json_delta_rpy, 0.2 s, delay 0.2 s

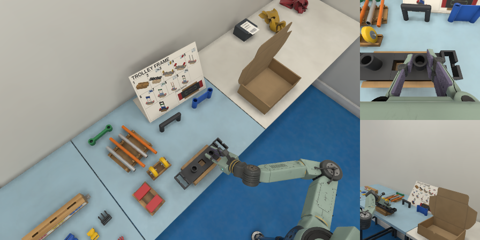R 708 -68 93, 79 0 -62, 0 -100 0, 31. Base. Camera 574 311 1142, 32 -33 -89, -68 -74 3

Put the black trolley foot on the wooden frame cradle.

{"arm": {"position": {"x": 0.3, "y": 0.0, "z": -4.6}, "grip": 0.16}}
